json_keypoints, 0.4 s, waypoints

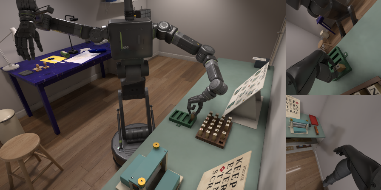R 395 -463 480, 0 0 -100, 100 0 0, 96, tips 15 -12 123, 21 106 124, 4 106 125, -13 107 122, -28 104 102. L 442 317 65, 17 -16 -97, 67 75 0, 10, tips 15 -29 125, 15 -64 125, 6 -44 70, -10 -40 63, -22 -40 57. Base. Camera 1251 -74 722, -85 10 -52, 13 99 -3
{"right": {"points": [394.5, -462.9, 599.6, 336.8, -462.8, 479.5, 452.8, -462.6, 479.8], "thumb": [14.9, -12.0, 123.1], "index": [21.1, 105.6, 124.2], "middle": [3.9, 106.3, 125.3], "ring": [-12.5, 106.7, 121.6], "little": [-28.2, 104.4, 102.2]}, "left": {"points": [421.6, 336.2, 182.1, 452.1, 328.4, 65.3, 432.2, 306.2, 65.4], "thumb": [14.7, -29.3, 124.5], "index": [15.2, -64.3, 125.2], "middle": [6.4, -43.9, 70.0], "ring": [-9.9, -40.5, 63.4], "little": [-22.1, -40.1, 56.7]}, "base": [0.0, 0.0, 0.000]}

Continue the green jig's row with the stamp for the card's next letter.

{"right": {"points": [394.3, -463.2, 599.6, 336.6, -463.0, 479.5, 452.6, -462.8, 479.8]}, "left": {"points": [452.4, 367.1, 210.3, 484.5, 373.5, 93.9, 476.5, 344.7, 93.9], "thumb": [14.9, -29.4, 124.5], "index": [14.9, -64.3, 125.5], "middle": [6.5, -43.7, 72.8], "ring": [-9.9, -40.6, 65.8], "little": [-20.9, -39.9, 58.8]}}
